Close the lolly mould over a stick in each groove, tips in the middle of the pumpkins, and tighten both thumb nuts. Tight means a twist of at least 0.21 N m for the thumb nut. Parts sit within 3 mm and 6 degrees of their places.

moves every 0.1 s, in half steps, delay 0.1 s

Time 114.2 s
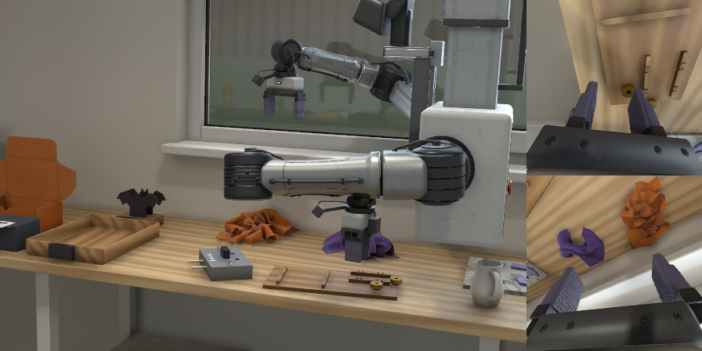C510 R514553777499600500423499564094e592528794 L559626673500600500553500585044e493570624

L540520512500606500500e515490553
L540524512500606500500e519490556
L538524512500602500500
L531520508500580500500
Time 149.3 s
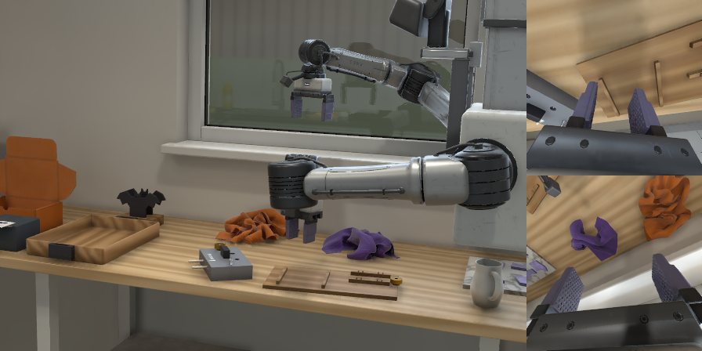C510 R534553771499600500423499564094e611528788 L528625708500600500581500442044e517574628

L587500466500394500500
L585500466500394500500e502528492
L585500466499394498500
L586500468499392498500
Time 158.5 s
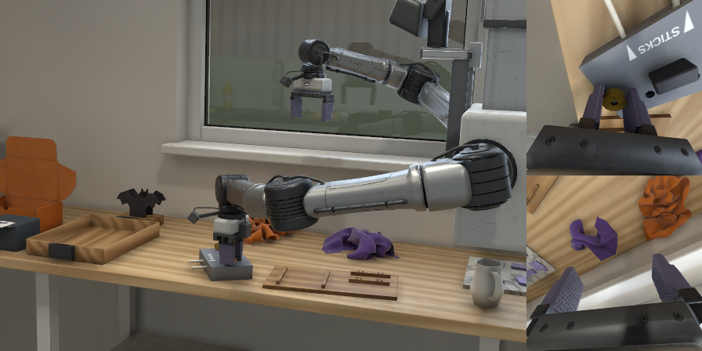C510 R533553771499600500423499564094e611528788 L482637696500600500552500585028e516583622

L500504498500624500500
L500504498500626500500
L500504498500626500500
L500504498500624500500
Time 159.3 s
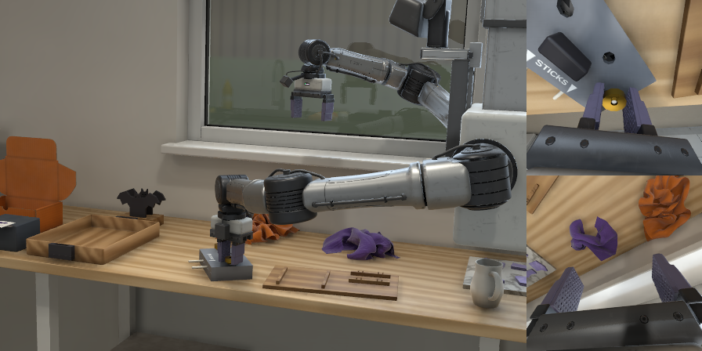C510 R533553771499600500423499564094e611528788 L482637696500600500576500435028e515580622

L500502498500624500500
L500502498500624500500
L500502498500624500500
L500502498500616500500
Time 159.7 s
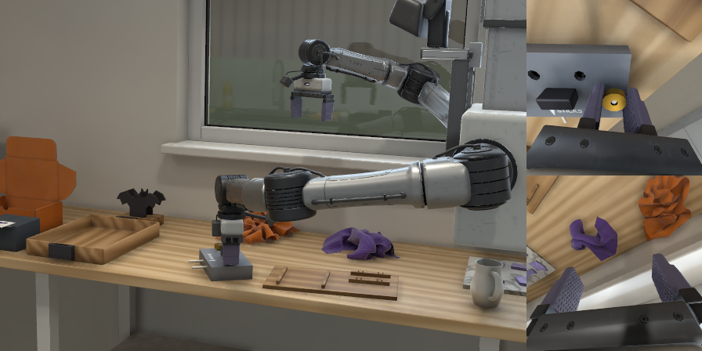C510 R533553771499600500423499564094e611528788 L482637696500600500510500400028e515579622

L500502498500576500500
hold
hold
hold
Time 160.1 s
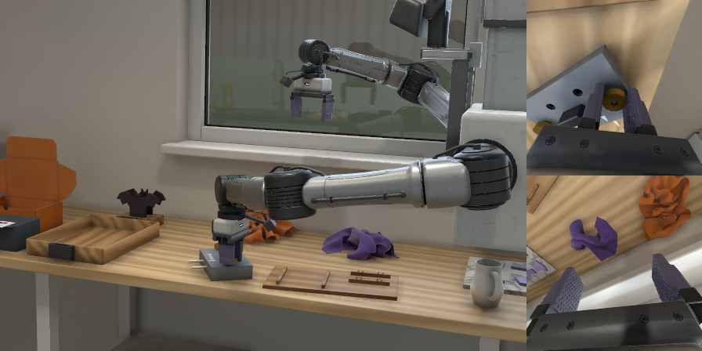C510 R533553771499600500423499564094e611528788 L482637696500600500456500410028e515578623

L500500498500500500500
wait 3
L500500498500498500510
L500500498500498500508
hold
hold
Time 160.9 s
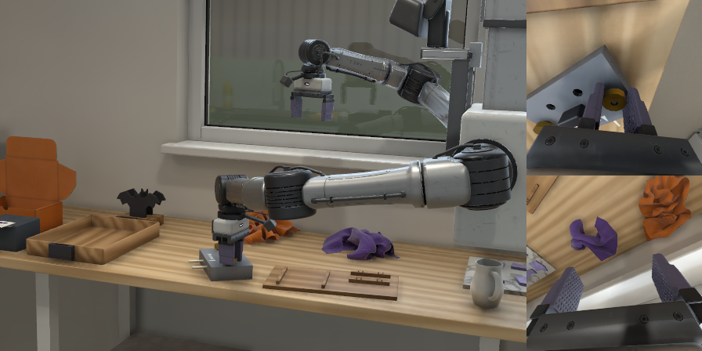C510 R533553771499600500423499564094e611528788 L482637696500600500456500410028e515578623

L500500500
hold
L500500502500482500500
L500500500500440500500
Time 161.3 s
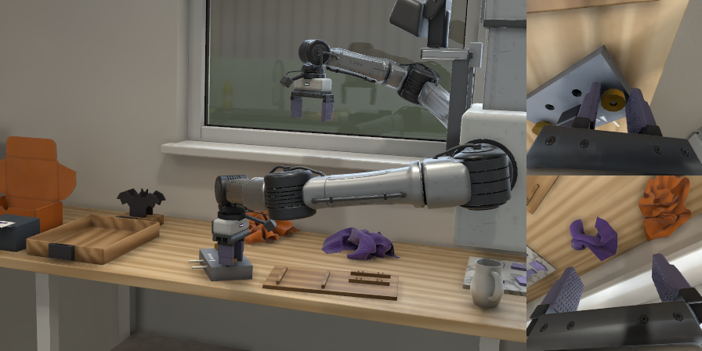C510 R533553771499600500423499564094e611528788 L482637696500600500456500410036e515578622

L500502500500402500500
L500502500500384500500
L500500500500382500500
L500500500500382500500
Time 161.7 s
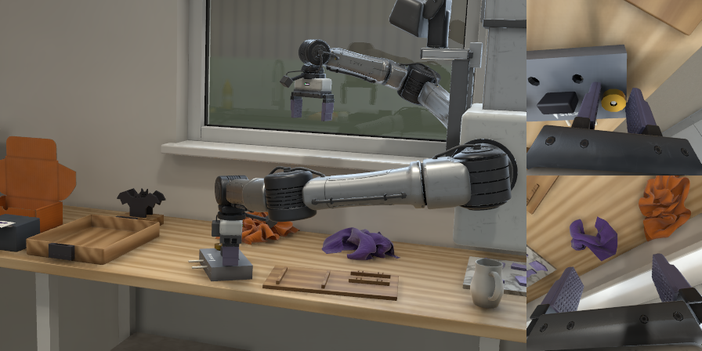C510 R534553771499600500423499564094e611528788 L482637696500600500512500401036e515579623

L500500500500382500500
L500502500500382500500
L500500500500382500500
L500500500500382500500
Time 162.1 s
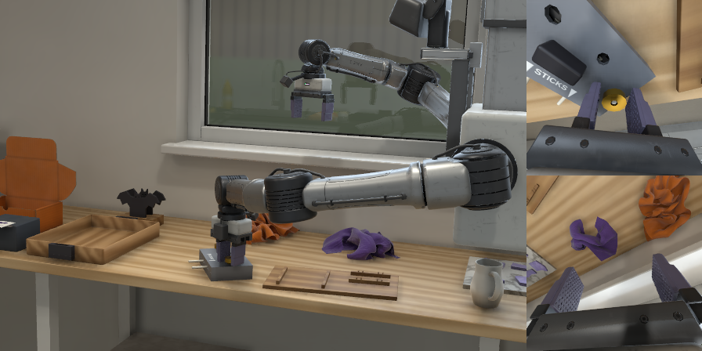C510 R534553771499600500423499564094e611528788 L482637696500600500581500442036e515580622

L500500500500382500500
L500500500500382500500
L500500500500380500500
L500500500500380500500
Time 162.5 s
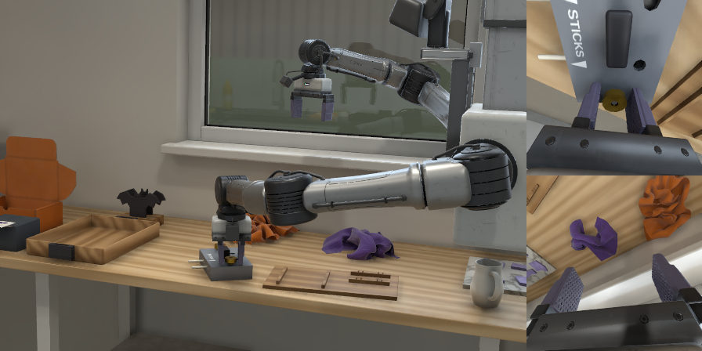C510 R534553771499600500423499564094e611528788 L482637696500600500598500521036e516581622

L500500500500382500500
L500500500500382500500
L500500500500382500500
L500500500500382500500
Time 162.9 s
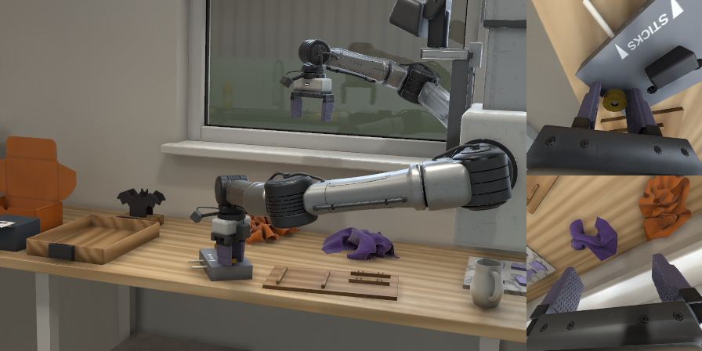C510 R534553771499600500423499564094e611528788 L482637696500600500559500581036e516582622

L500500500500382500500
L500500500500382500500
L500500500500382500500
L500500500500380500500
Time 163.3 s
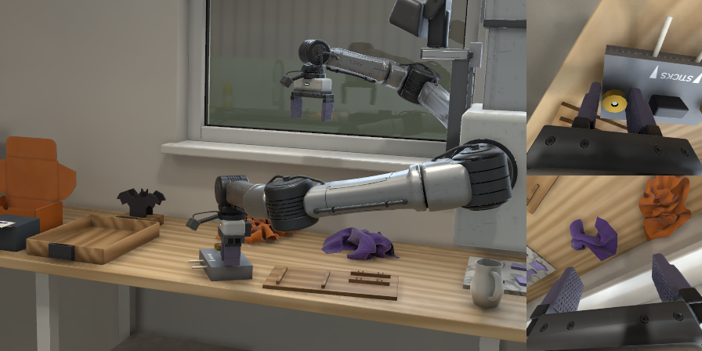C510 R534553771499600500423499564094e611528788 L482637696500600500479500598036e516583622

L500500500500380500500
L500500500500382500500
L500500500500400500500
L500500500500442500500
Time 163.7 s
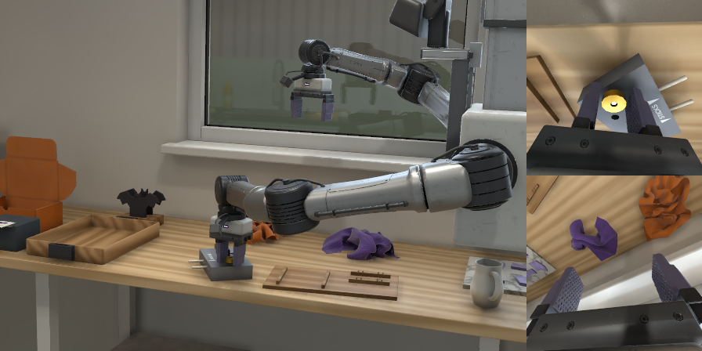C510 R534553771499600500423499564094e611528788 L482637696500600500409500541036e517585622

hold
hold
L500500500500500500463
hold
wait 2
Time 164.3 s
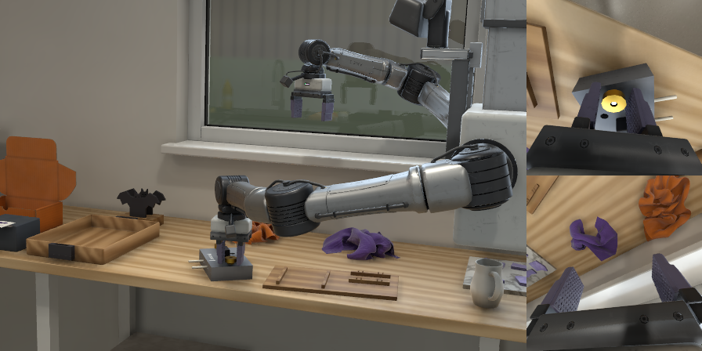C510 R534553771499600500423499564094e611528788 L482637696500600500401500516036e517585622

hold
hold
L500500500500504500500
L500500500500538500500
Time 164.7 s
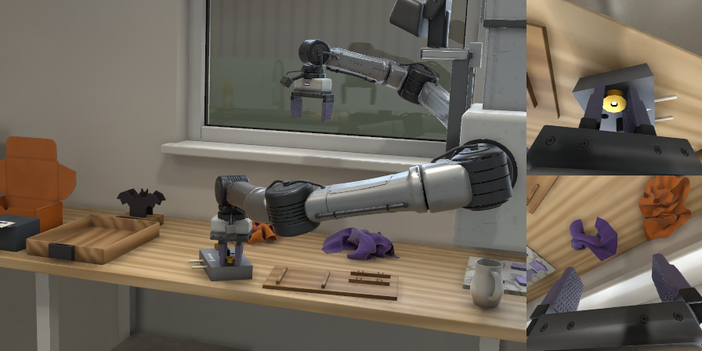C510 R534553771499600500423499564094e611528788 L482637696500600500401500516027e517585622

L500500500500584500500
L500500500500614500500
L500500500500624500500
L500500500500624500500
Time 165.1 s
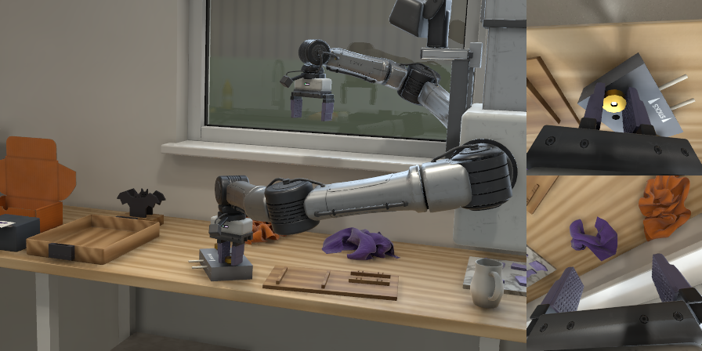C510 R533553771499600500423499564094e611528788 L482637696500600500414500552027e516584622

L500500500500624500500
L500500500500624500500
L500500500500624500500
L500500498500624500500
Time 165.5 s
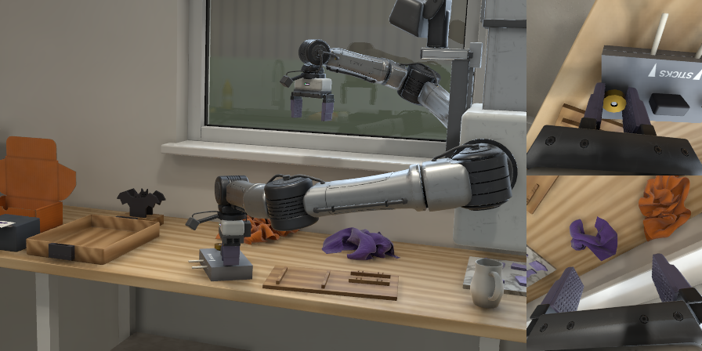C510 R534553771499600500423499564094e611528788 L482637696500600500495500600027e516582622

L500500498500622500500
L500500498500622500500
L500500498500624500500
L500500498500624500500
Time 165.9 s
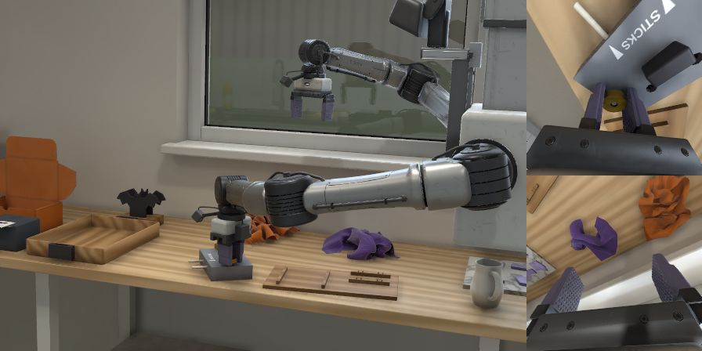C510 R533553771499600500423499564094e611528788 L482638697500600500573500569027e516581623

L500500498500624500500
L500500498500624500500
L499500498500624500500
L499500498500624500500
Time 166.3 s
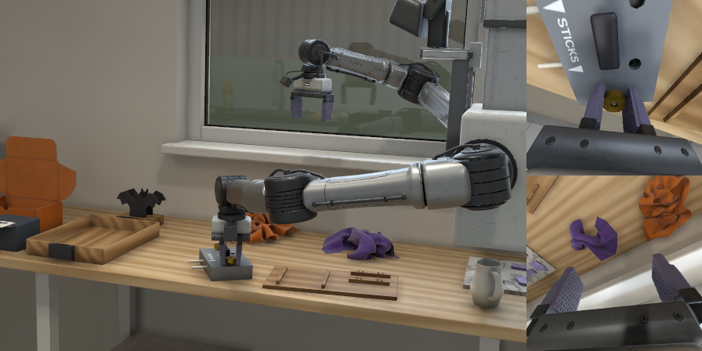C510 R534553771499600500423499564094e611528788 L482638697500600500599500489027e516580623

L499500498500622500500
L499500498500622500500
L499500498500624500500
L499500498500624500500
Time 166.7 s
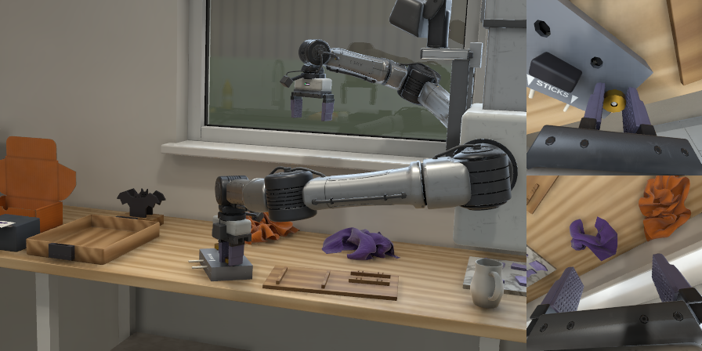C510 R534553771499600500423499564094e611528788 L483638697500600500556500417027e515579623

L499500498500620500500
L498500500500584500500
L498500500500538500500
hold
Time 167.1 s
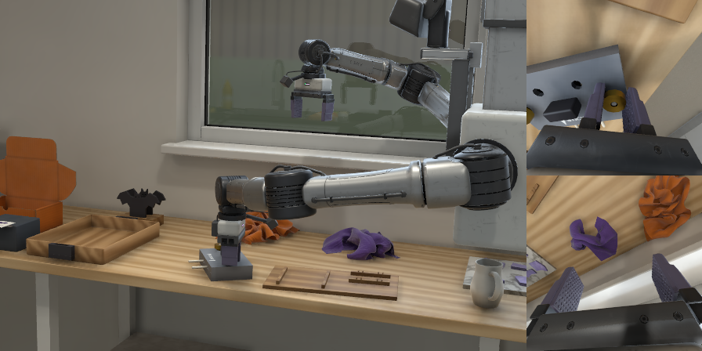C510 R534553771499600500423499564094e611528788 L483638696500600500481500402027e515578623

hold
L498500500500500500510
hold
hold
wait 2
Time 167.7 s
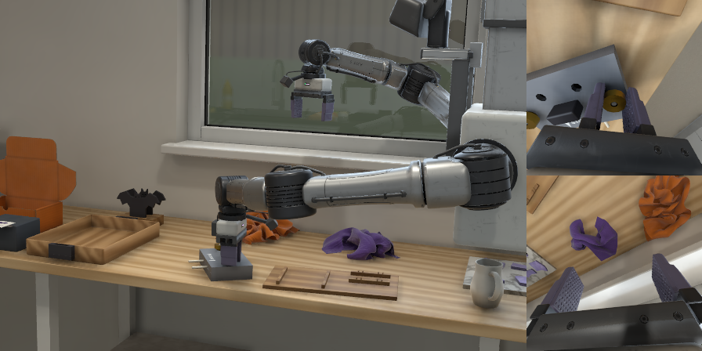C510 R534553771499600500423499564094e611528788 L483638696500600500477500403027e515578623

hold
L502500500500496500500
L500500500500460500500
L500500500500416500500
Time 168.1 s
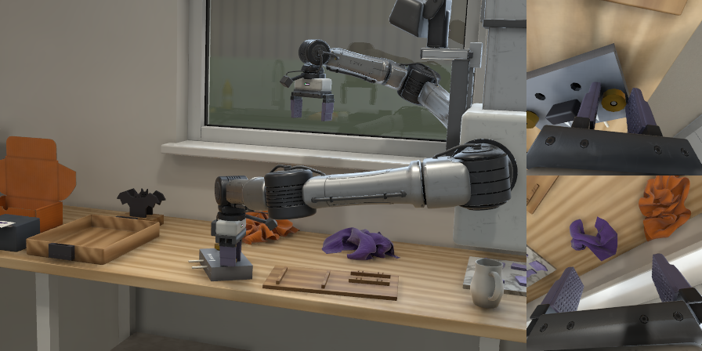C510 R534553771499600500423499564094e611528788 L482638696500600500478500402037e515578623

L500500500500386500500
L500500500500380500500
L500500500500378500500
L500500500500378500500
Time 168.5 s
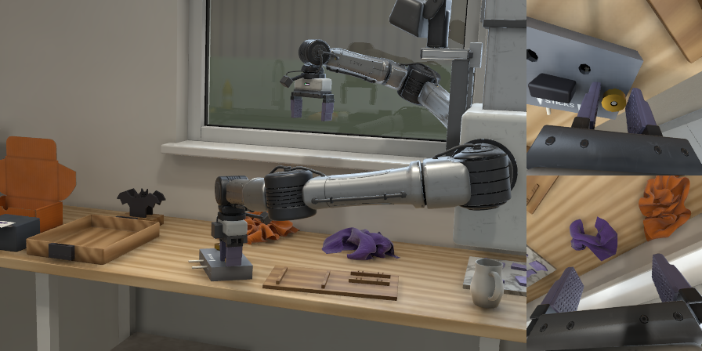C510 R534553771499600500423499564094e611528788 L482638696500600500545500411037e515578623

L500500500500378500500
L500500500500378500500e502512499
L500500500500378500500
L500500500500378500500
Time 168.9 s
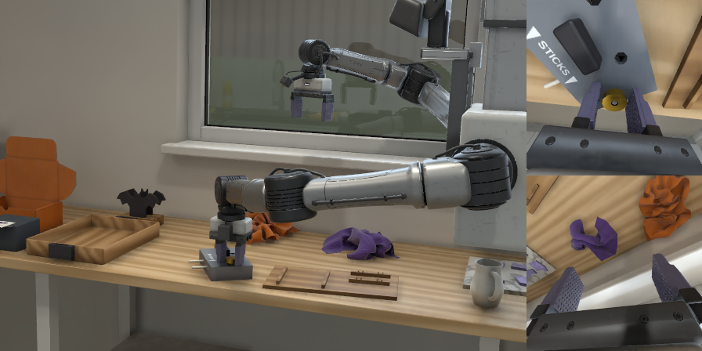C510 R533553771499600500423499564094e611528788 L482638696500600500597500476037e516580623

L500500500500378500500
L500500500500378500500
L500500500500380500500
L500500500500380500500
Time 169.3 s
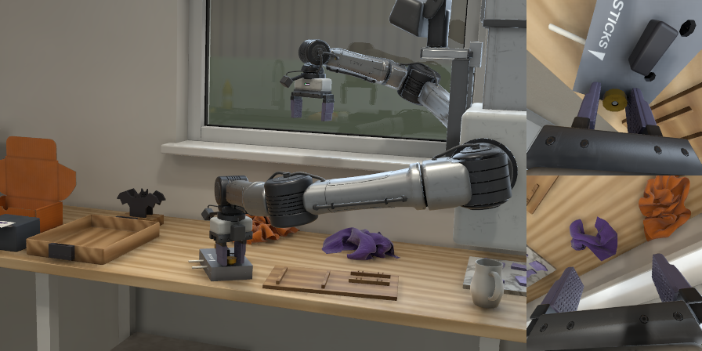C510 R533553771499600500423499564094e611528788 L482638696500600500587500549037e516581622

L500500500500378500500
L500500500500378500500
L500500500498378500500
L500500500498378500500
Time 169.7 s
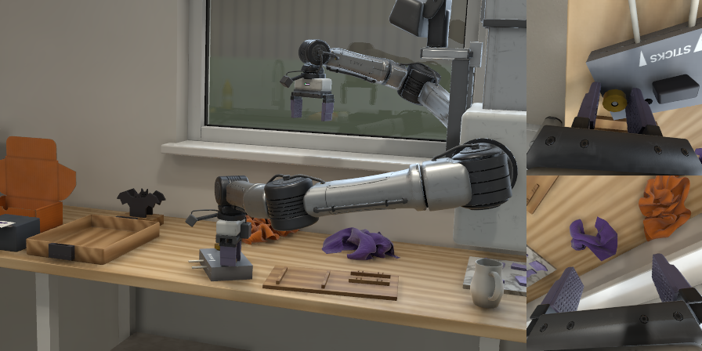C510 R534553771499600500423499564094e611528788 L482638696500600500520500598037e516583622

L502500500500378500500
L500500500500378500500
L500502500500378500500
L500500500500382500500
